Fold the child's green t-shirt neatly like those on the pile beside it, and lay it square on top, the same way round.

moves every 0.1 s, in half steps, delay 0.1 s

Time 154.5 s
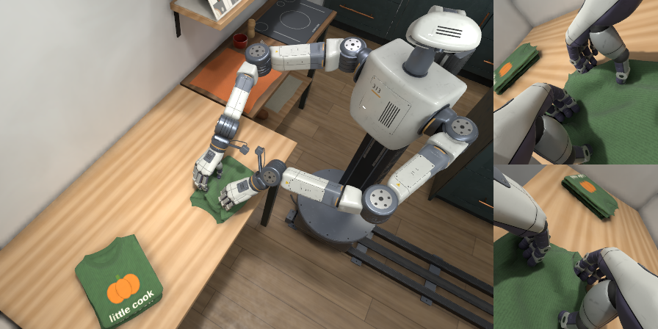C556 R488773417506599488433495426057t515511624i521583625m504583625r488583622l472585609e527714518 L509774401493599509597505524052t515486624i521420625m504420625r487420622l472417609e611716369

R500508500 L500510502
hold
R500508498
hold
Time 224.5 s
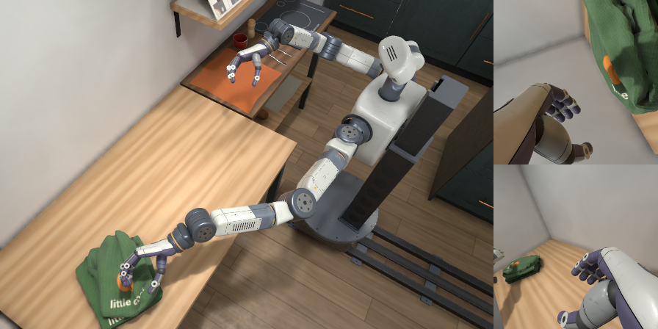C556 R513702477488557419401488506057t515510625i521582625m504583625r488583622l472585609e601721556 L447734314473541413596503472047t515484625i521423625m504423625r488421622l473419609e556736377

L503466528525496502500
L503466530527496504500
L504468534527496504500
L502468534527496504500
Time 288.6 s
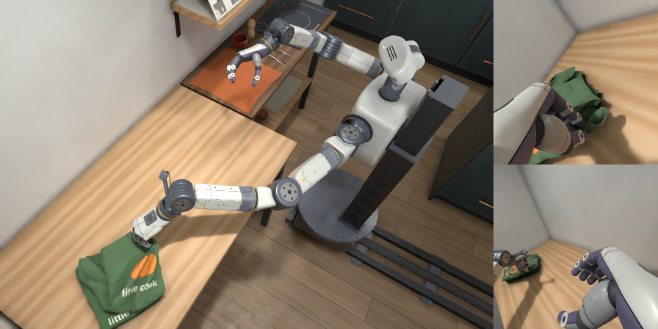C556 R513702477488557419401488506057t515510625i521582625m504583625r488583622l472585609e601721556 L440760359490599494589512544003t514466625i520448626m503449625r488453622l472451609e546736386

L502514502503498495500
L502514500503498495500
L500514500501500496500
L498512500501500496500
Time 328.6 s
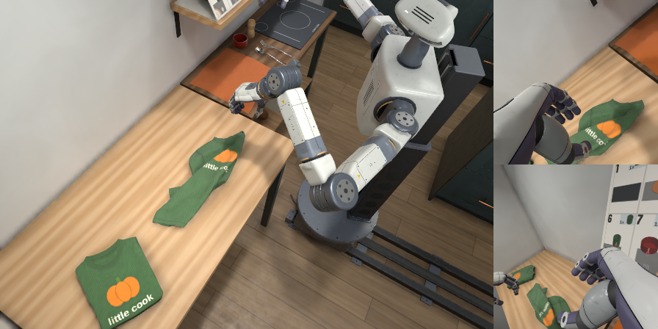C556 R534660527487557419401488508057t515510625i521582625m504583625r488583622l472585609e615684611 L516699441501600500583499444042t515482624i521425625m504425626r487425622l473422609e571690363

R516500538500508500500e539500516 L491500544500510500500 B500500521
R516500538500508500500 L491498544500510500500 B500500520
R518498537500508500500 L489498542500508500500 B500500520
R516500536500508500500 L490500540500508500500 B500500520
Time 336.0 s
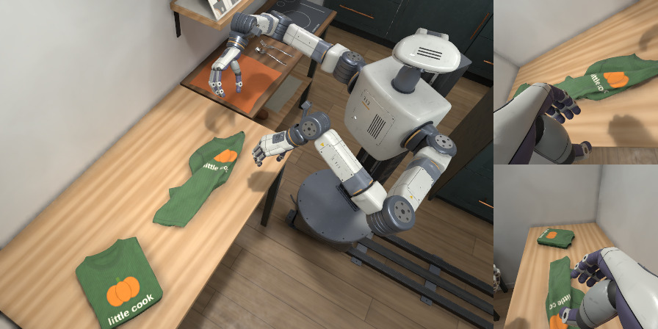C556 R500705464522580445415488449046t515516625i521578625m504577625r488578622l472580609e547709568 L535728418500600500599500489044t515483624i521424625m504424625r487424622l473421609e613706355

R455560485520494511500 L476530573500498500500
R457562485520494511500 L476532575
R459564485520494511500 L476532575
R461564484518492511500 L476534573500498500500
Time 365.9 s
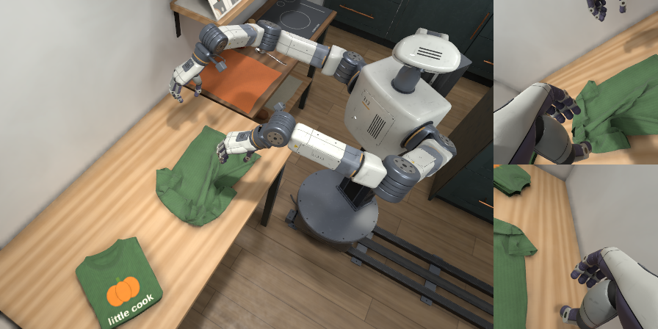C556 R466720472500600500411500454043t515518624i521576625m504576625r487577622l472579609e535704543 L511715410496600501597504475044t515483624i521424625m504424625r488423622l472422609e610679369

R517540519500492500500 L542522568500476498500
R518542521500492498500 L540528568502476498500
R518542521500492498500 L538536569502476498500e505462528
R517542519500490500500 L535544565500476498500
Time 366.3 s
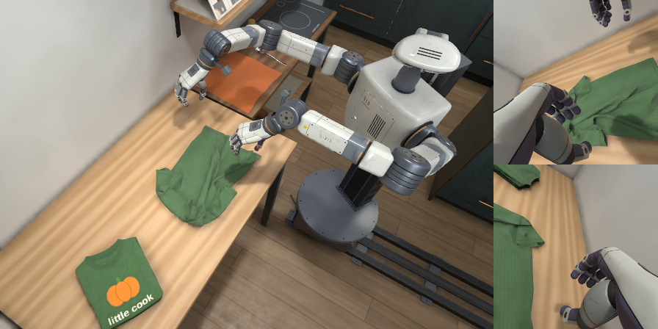C556 R469727475500600500414500449043t515518624i521576625m504576625r487577622l472579609e536707549 L518720421497600501599503490044t515483624i521424625m504424625r488423622l472422609e612674371

R517542519500490500500 L533546563500476498500
R518542521500492500500 L531550562500476498500
R515540520500494500500 L526552557500476498500
R515536518500492500500 L521554553502478498500e478488550
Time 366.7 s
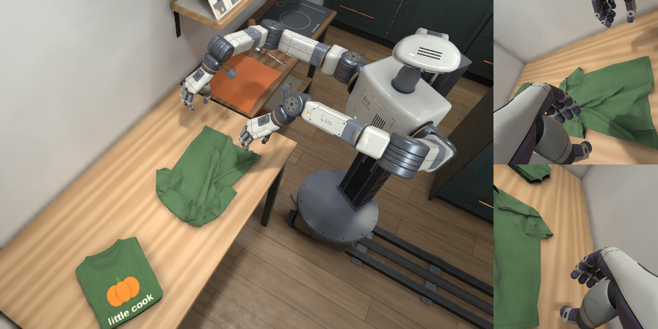C556 R473736479500600500417500444043t515518624i521576625m504576625r487577622l472579609e539711556 L525730434498600500600502507044t515483624i521424625m504424625r488423622l472422609e611667378

R515536516500492500500 L519552552502480498500
R515532516500494500500 L518548548500482498500
R513530514500494500500 L517546542500482498500e471520531
R510526512 L514540536500484498500e468534517
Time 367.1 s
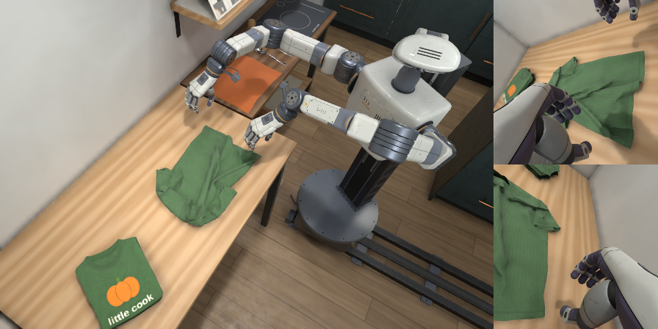C556 R476743483499600500420499440043t515518624i521576625m504576625r487577622l472579609e543715563 L529742446499600500597501522044t515483624i521424625m504424625r488423622l472422609e605667390

R510524509500496498500 L512538533500486498500e467540512
R507516507500496498500 L508526523500490500500e477530508
R505506503500498500500 Le488516502
R502502502
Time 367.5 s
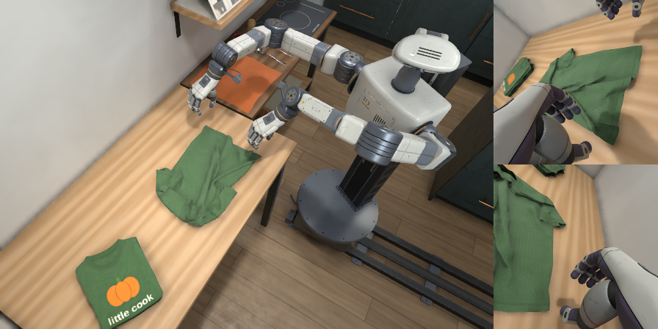C556 R478747485500600500422500438043t515518624i521576625m504576625r487577622l472579609e545715565 L531747451500600500596500529044t515483624i521424625m504424625r488423622l472422609e600673392

L500500498
hold
hold
hold
R500510500 L500510500t500497500i500501500m500501500r500502500l500502500
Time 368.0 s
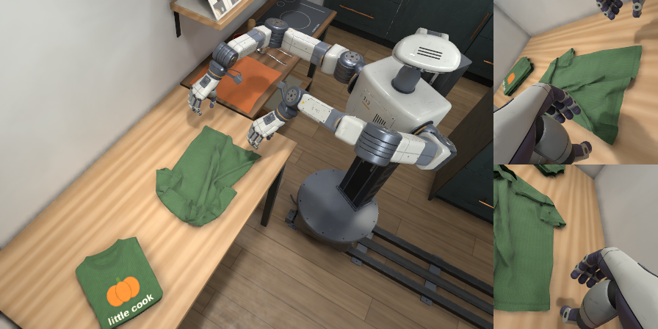C556 R478747485500600500422500438043t515518624i521576625m504576625r487577622l472579609e545715565 L531747450500600500596500529044t515483624i521424625m504424625r488423622l472422609e600673392

R500520500500498500500 L500520500500498500500t501492499i500503500m500502500e489524496
R500532500 L498530502t500497500i500501500m500501500e482540491
R500536500 L498536500500496500500t500494499i500503500m500502500e480550487
R502540500 L498540500500496500500t500503500i500500501m500501500e480554489
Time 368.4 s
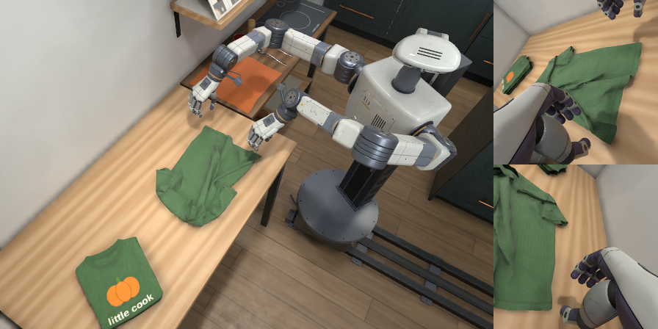C556 R478752485500600500422500437043t515518624i521576625m504576625r487577622l472579609e545717566 L531752451500600500595500530037t515478624i521426625m504425625r488425622l472423609e597680390

R504544499500498500500 L500544502500496500500e480558491
R504546499 L498546502500494500500t500504501i500499500e480562491
R502548502500498500500 L498546500500494500500e483560493
R500546502500498500500 L498546500500496500500e485560494
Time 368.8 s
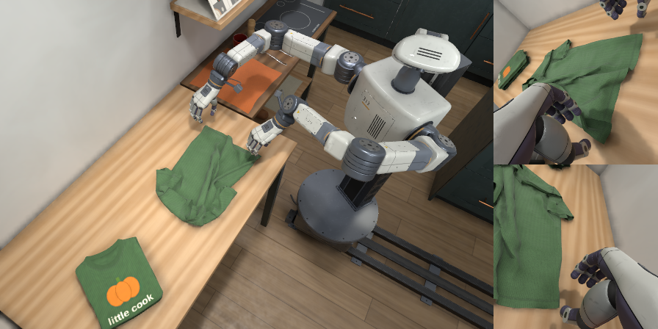C556 R478761485500600500423500436043t515518624i521576625m504576625r487577622l472579609e546719567 L531761451500600500594500534039t515480624i521426626m504426625r488425622l472424609e593692388

R502546500 L498546500500496500500e487560496
R502542500500498500500 L498542502500496500500e489562496
R502540500 L498538500500496500500e491560497
R500532500500498500500 L498532500500496500500e495550497
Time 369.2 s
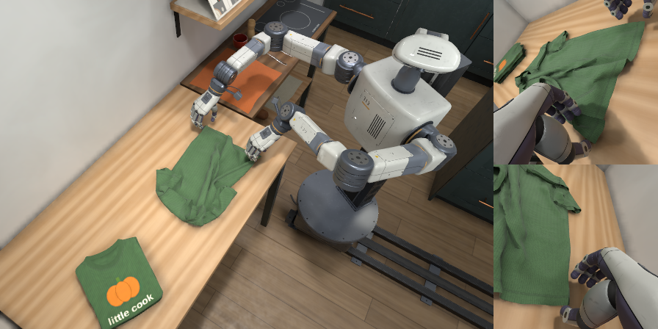C556 R479770485500600500424500435043t515518624i521576625m504576625r487577622l472579609e546721567 L530770451500600500593500537040t515481625i521426625m504426625r488425622l472424609e591705387

R502526500 L500526500e496538501
R502514500 L500516500500498500500
L500506500
hold
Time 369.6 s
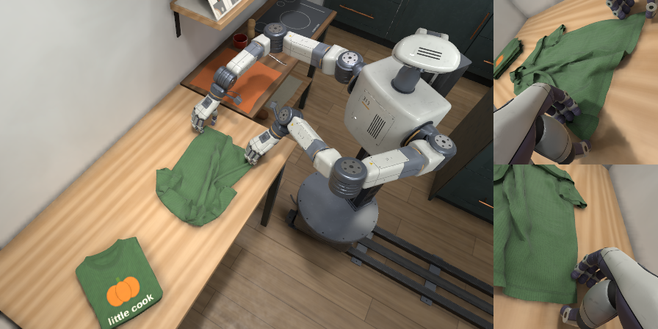C556 R479774485500600500424500435043t515518624i521576625m504576625r487577622l472579609e546722567 L530774451500600500592500538040t515481625i521426625m504426625r488425622l472424609e590710387

hold
R500502500
R500504500 L500504500
R500508500 L500508500
R500512500 L500512500
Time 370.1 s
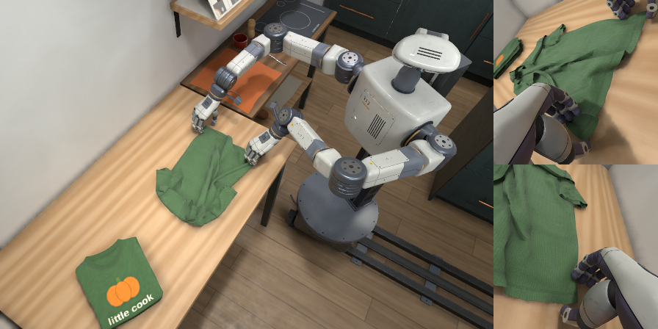C556 R479775485500600500424500435043t515518624i521576625m504576625r487577622l472579609e546723567 L530775451500600500592500538039t515481625i521426625m504426625r488425622l472424609e590710387

R500514500 L500512500
R500512500 L500510500
R500510502 L500508500
Lm500499500
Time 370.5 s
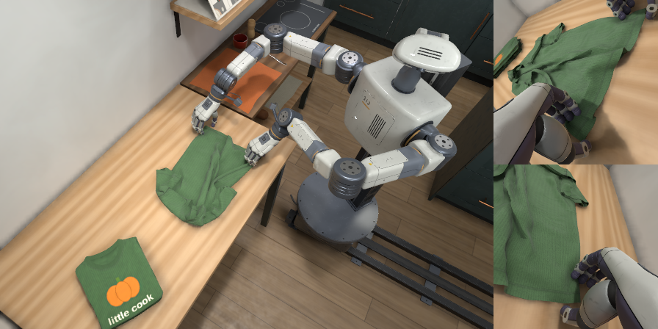C556 R479776485500600500424500435043t515518624i521576625m504576625r487577622l472579609e546723567 L530776451500600500592500538039t515481625i521426625m504426625r488425622l472424609e590711387

hold
L500508500
Rm501500501
R500510500
hold
Lm501499501
Ri501500501
hold
Rm499501500 Li500500501
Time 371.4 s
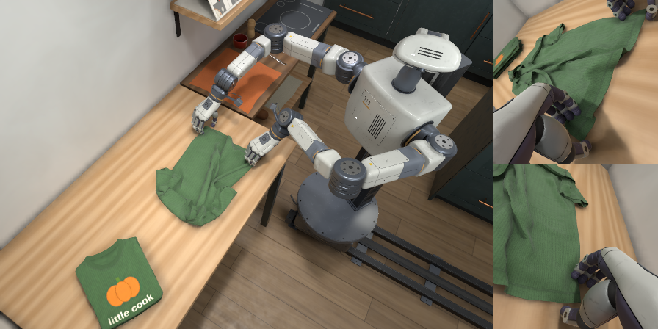C556 R479776485499600499424499435043t515518624i521576626m504576625r487577622l472579609e547723567 L530776451499600499592501539040t515481625i521426625m505426625r488425622l472424609e590711387

R500512502
hold
Ri500501500 Li500499500m499499500
Rt500505500i500494500m500495500r500495500l500494500 Lt500494500i500506500m499505500r500505500l500505500
hold
Rm500495500r500495500l500494500 Lt500495500m500505500r500505500l500505500
R500512502t500504500i500493499m500495500r500495500l501494500 L500508500t500495500i500507500m500506500r500505500l500505500
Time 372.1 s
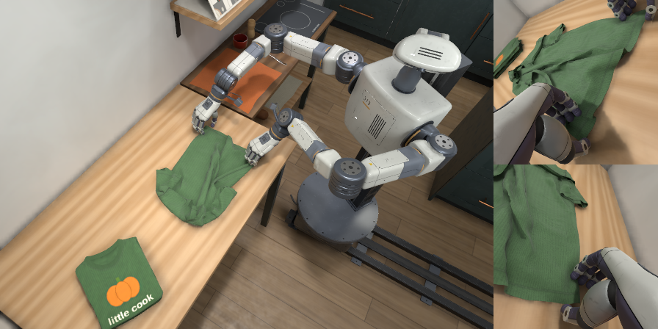C556 R479776485499600499424498435037t515521624i521574626m504573625r487573622l472574609e547723567 L530776451499600500592501539033t515477625i521428626m504429626r488429622l472427609e590711387

Rt500504500i500493499m500495500r500495500l501495500 Lt500495500i500507500m500506500r500505500l500505500
R500510502t500504500m500495500r500495500l500495500 Lt500495500i500508500m500506500r500506500l500505500
Rt500504500i500495500m500495500r500495500l500495500 Lt500495500i500508500m500506500r500506500l500505500
Rt500504500i500496500m500495500r500495500l500495500 L502508502t500496500i500508499m500506500r500506500l500506500
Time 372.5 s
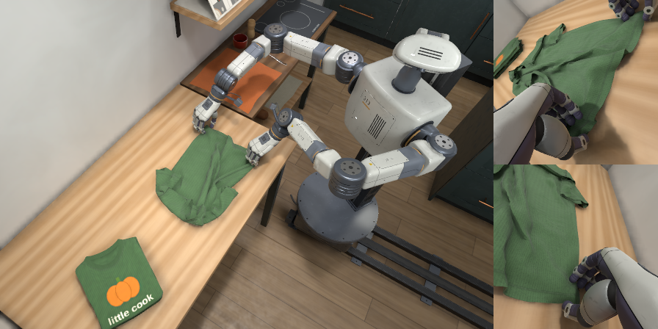C556 R479776484499600499424499435027t515525624i521568625m504567625r487567622l473568609e547723567 L530776451499600500592501539021t515471625i521434626m504436626r488435622l472433609e590711387

Rt500504500i500496500m500495500r500494500l500495500 Lt500495500i500509499m500506500r500506500l500506500
R500512502t500504500i500495500m500495500r500494500l500495500 Lt500495499i500508499m500506499r500506500l500506500
Rt500504500m500495500r500494500l500495500 Lt499495500i500506500m500506500r500506500l500506500
R501510504t500505500i500496500m500495500r500494500l500495500 Lt499495500i500506500m500505500r500506500l500506500
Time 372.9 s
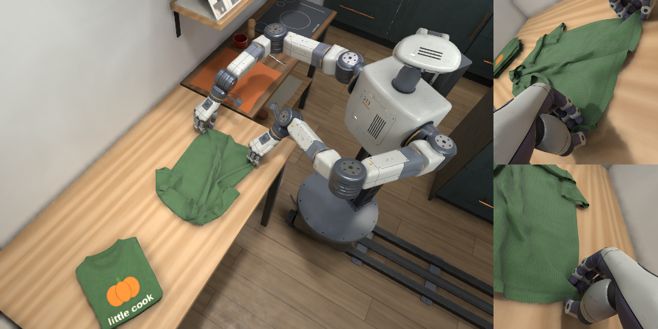C556 R479776484499600499424499435017t515530624i521564625m504561625r487560622l472561609e547723567 L530776451499600500592501539007t516465625i521443626m504443626r488442622l472441609e590711387

Rt500505500i500495500m500495500r500494500l500495500 Li500506499m500505500r500506500l500506500
Rt500505500m500495500r500494500l500495500 Lt500494499i500508498m500506499r500506499l501506500
Rt500505500i500495500m500495500r500494500l500495500 Lt500492499i500504499m500507499r500505499l501505500
Rt500506500i500495500m500495500r500494500l500495500 Lt501488496i499507497m501503498
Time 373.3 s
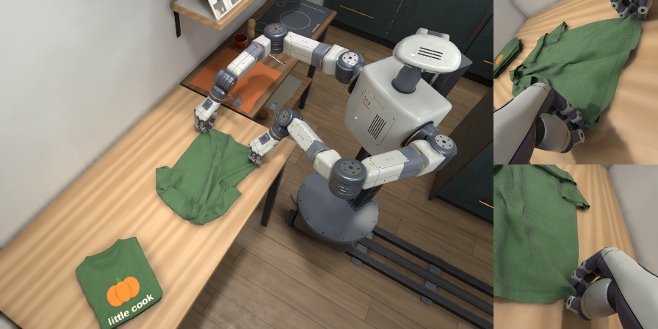C556 R479776484499600499424499435007t515535625i521559625m504555625r487553622l472555609e547723567 L530776451499600500592501539001t515464625i521447626m504448626r488450622l472448610e590711387

Rt500506500i500495500m500495500l501495500 Lt502476491i498514495m501506496r500502500
Rt500507500i500494500m500494500 Lt504466484i498520491m501510494
Rt501509499i500493499 Lt504465484i498521491
Rt501508498i500496499m501497499 Li499521491
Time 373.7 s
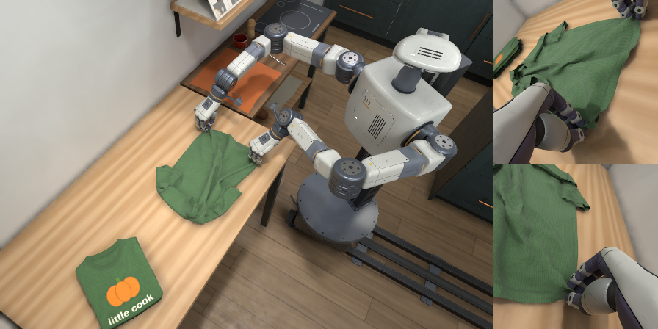C556 R479776485499600499424499435001t514537626i521555627m503551627r487547622l473549609e547723567 L530776451500600500592500538000t515463625i520447626m503449626r488453622l473451610e590711387

Rt502521493i499489496m501493496
R498512502t504532487i498484493m501490495
Rt504537483i498481491m501488493 Lm502510495
R498510502m502488494
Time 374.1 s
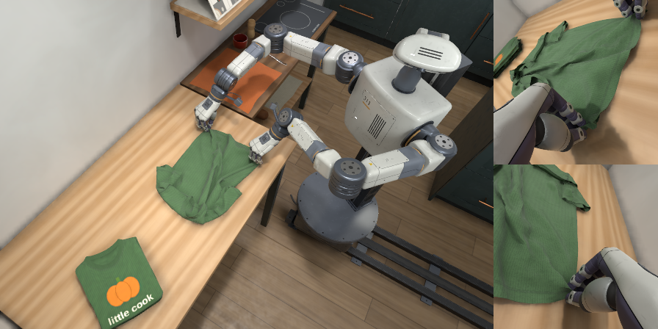C556 R479776484499600500424499435000t514539626i520554626m502551627r487547622l473548609e547723567 L530776451500600500592500538000t515463625i521448626m503449626r488453622l473451610e590711387

hold
Ri496483492
hold
Rt502535483i496482492
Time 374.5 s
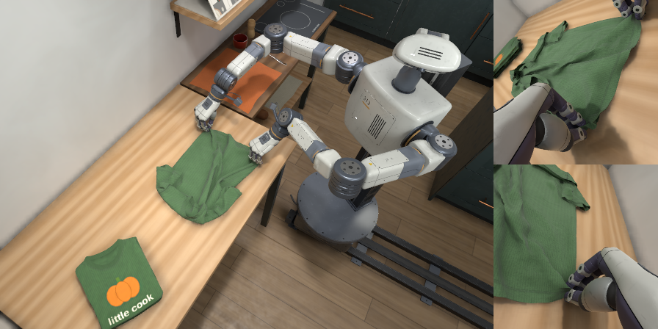C556 R479776485500600500424500435000t516539626i521554626m506551627r487547622l473548609e547723567 L530776451500600500592500538000t515463625i521448626m504448626r488453622l473451610e590711387

L498508500
hold
R500510500
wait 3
R500512500
hold
R500510500
hold
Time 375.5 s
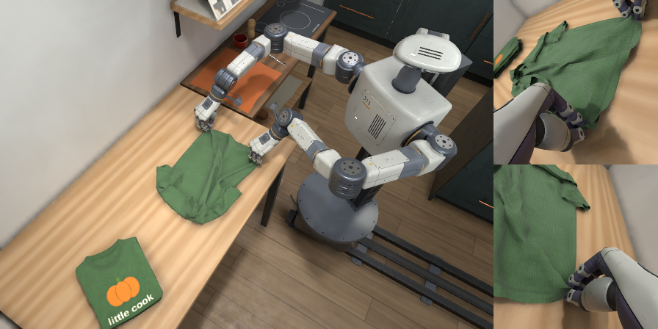C556 R479776485499600500424499435000t517539626i523553626m506551627r487547622l473548609e547723567 L530776451500600500592500538000t515463625i521448626m504449626r488453622l473451610e590711387

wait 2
R500500498498500500500 L500496498500500502500
R497486496496500503500 L497484494499500504500e504506489
R495472493497500505500 L495470493497500507500e504512489
R494460489495500507500 L497462492497502507500e506518485
R496456487493500507500 L498458490497502509500e507514483
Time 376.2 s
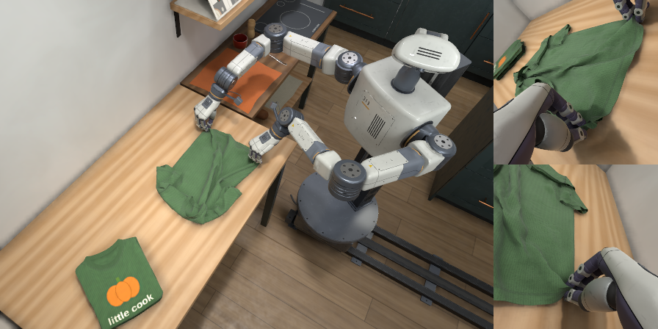C556 R478773484497600498424497435000t517540626i524553626m506551627r487547622l473548609e547722567 L529772450496600499592504538000t515463625i521448626m504448626r488453622l473451610e591713385

R493456485493500507500 L493458485495502509500e506500487
R488458480493500507500 L490458479495500509500e508486485
R486456474493500509500 L488456476496500511500e509476482
R483460468491502510500 L485460470496502511500e511478480
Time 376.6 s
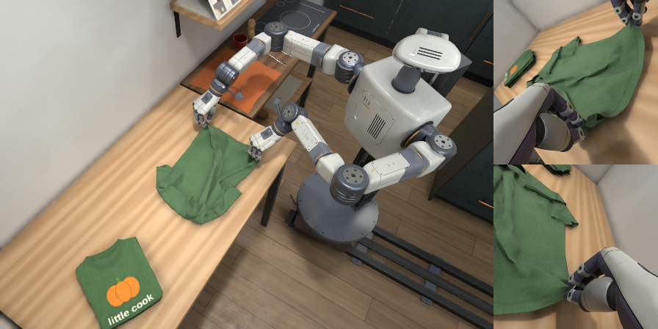C556 R477764481493600493424490435000t517540626i524553626m506551627r487547622l473548609e546721567 L528764447491600496592510537000t515463625i521448626m504448626r488453622l473451610e592713383

R482462463491502510500 L482464466496502511500e512480478
R479466461491500510500 L480466463496502511500e514482475
R477470459493500509500 L479470461496500511500e514480477
R477474459493500507500 L479474459496500511500e514486477
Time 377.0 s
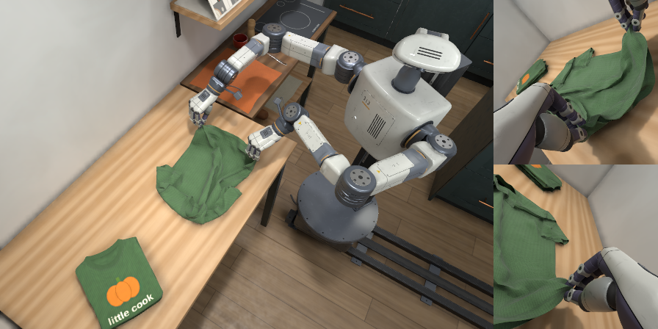C556 R472756472485598487425480437000t517540626i524554626m506551627r487547622l473548609e543720562 L524755439482598493591519536000t515463625i521448626m504448626r488453622l473451610e595707377

R479476457493500507500 L479476459496502511500
R477478461493500507500 L480480463496502511500
R480482463493502507500 L482482464495500509500
R483484468495502507500 L485486470497500507500
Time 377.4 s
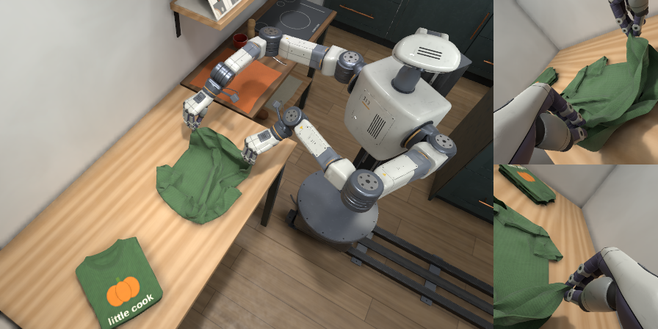C556 R467751464480597483426474438000t517540626i524554626m506551627r487547622l473548609e539721555 L519750431475596491590527534000t515463625i521448626m504448626r488453622l473451610e598706373

R486488474495500507500 L487488474497500507500
R491494485 L491492485
hold
hold
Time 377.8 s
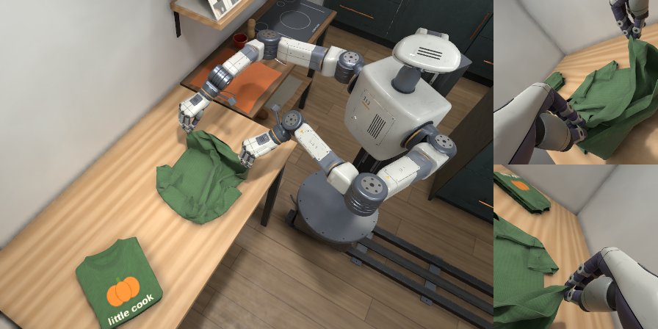C556 R464748459477595480427470439000t517540626i524554626m506551627r487547622l473548609e538721553 L517748427471595489589531534000t515463625i521448626m504448626r488453622l473451610e599705371

R500500502
hold
hold
hold
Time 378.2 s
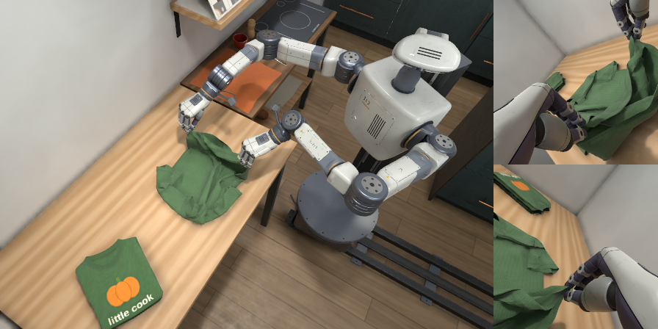C556 R464748459477595480427469439000t517540626i524554626m506551627r487547622l473548609e538721553 L517748427471595489589531534000t515463625i521448626m504448626r488453622l473451610e599705371

R500496500 L500496500
R500486500e500486500 L500486500e502482500
R500472500e500472498 L500472500e502470500
R500458500e500462498 L502460500e502460498
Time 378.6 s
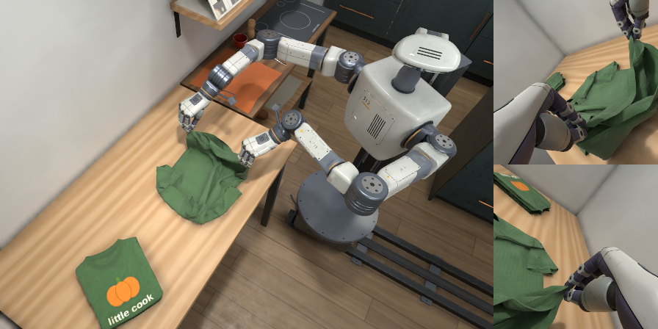C556 R464747459477595480427470439000t517540626i524554626m506551627r487547622l473548609e538718553 L517746427471595489589531534000t515463625i521448626m504448626r488453622l473451610e600702371

R502448500e500454498 L502450500e502454498
R502448500e500450498 L500448500e502450500
R500456500e500458500 L500456500e500458500
R498460500e500460498 L500460502e500460500
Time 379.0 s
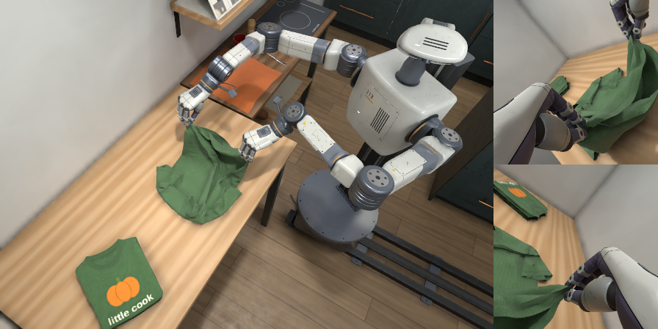C556 R465738459477595480427470439000t517540626i524554626m506551627r487547622l473548609e538711553 L517737427471595489589531534000t515463625i521448626m504448626r488453622l473451610e600695371

R500458500e500458498 L500458500e500458498
R500454500e500452500 L500454500e500454500
R502454500e500454500 L500454500e500454500
R500454500e500454500 L500454500e500454500
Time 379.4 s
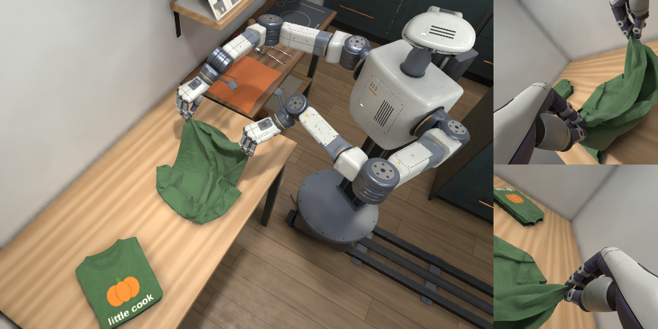C556 R464727459477595480427470439000t517540626i524554626m506551627r487547622l473548609e538700553 L517727427471595489589531534000t515463625i521448626m504448626r488453622l473451610e600684371

R500454500e500454500 L500454500e500456500
R500456500e500454500 L500456500e502456498
R500458500e500456500 L500458500e500456500
R500456500e500456500 L500456500e500454500
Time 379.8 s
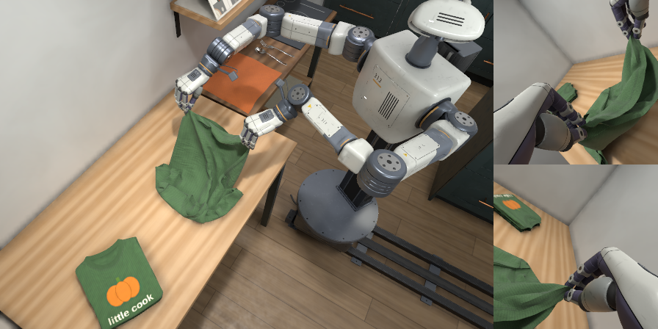C556 R464718459477595480427470439000t517540626i524554626m506551627r487547622l473548609e538690553 L517718427471595489589531534000t515463625i521448626m504448626r488453622l473451610e600674371

R500454500e500454500 L500454500e500454500
R500460500e500456500 L500462500e500458500
R500472500e500464500 L500474500e500466500
Re500480500 L500486500e500480500
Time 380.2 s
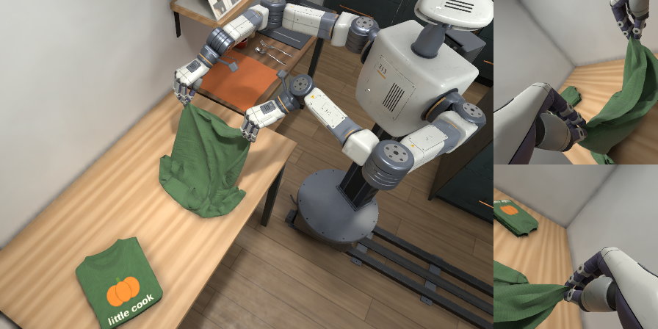C556 R464710459477595480427469439000t517540626i524554626m506551627r487547622l473548609e538683553 L517710427471595489589531534000t515463625i521448626m504448626r488453622l473451610e600667371

hold
R500500500
L500500500
hold
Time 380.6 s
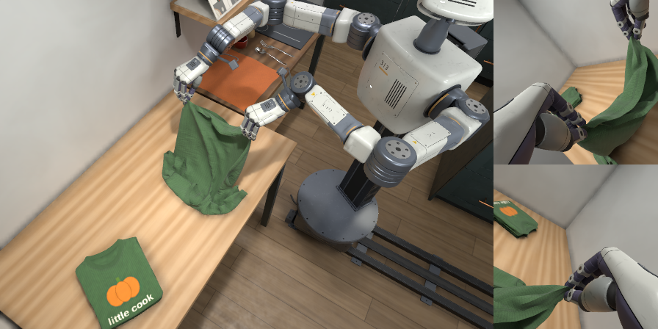C556 R464709459477595480427470439000t517540626i524554626m506551627r487547622l473548609e538681553 L517708427472595489589531534000t515463625i521448626m504448626r488453622l473451610e600665371

hold
hold
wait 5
R494492491498500500500 L496492490500500502500
R489484482496500503500 L493484481499500504500
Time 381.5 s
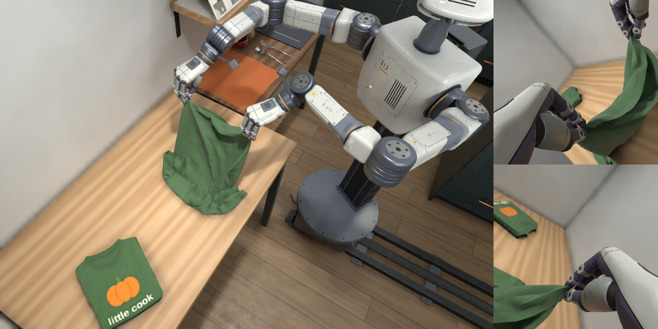C556 R464709459477595480427469439000t517540626i524554626m506551627r487547622l473548609e538681552 L517708427471595489589531534000t515463625i521448626m504448626r488453622l473451610e600665371

R486478474497500505500 L491478473497500507500
R485476472495500507500 L491476471497502507500
R485474470495502507500 L491474469497502509500
R483472468493502507500 L488472465497500509500
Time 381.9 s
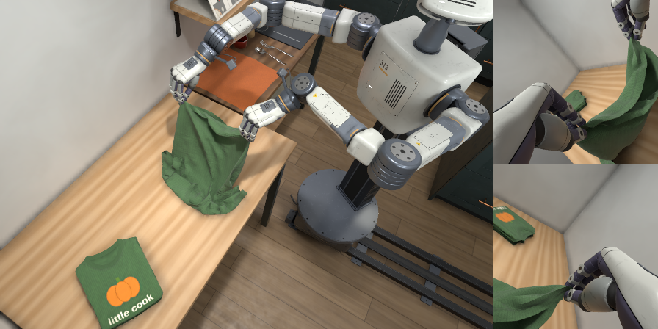C556 R461704454473594477428465440000t517540626i524554626m506551627r487547622l473548609e536680548 L515704421467594488588535533000t515463625i521448626m504448626r488453622l473451610e602664367

R482468463493500509500 L488470464497500509500
R480466463493500509500 L487466460496500511500
R479464461493500509500 L487464460496500511500e517484483
R477462459491500510500 L487462458496500511500e519480483
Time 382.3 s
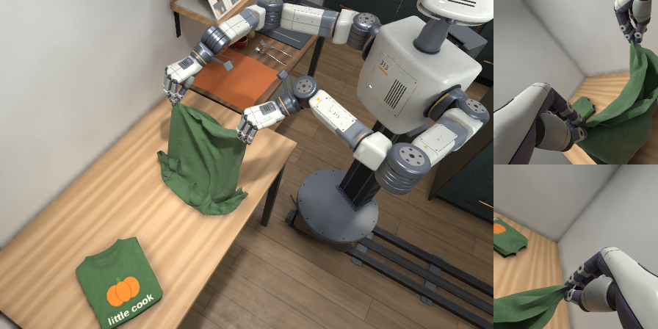C556 R457697446468591473430458442000t517540626i524554626m506551627r487547622l473548609e533679541 L512697414461591485585542532000t515463625i521448626m504448626r488453622l473451610e606662363

R477460457491500510500 L485462456496500511500
R477460457491502510500 L484460454496500513500
R476456455492502512500 L486458454496500513500
R476456453492500512500 L486456452494500513500
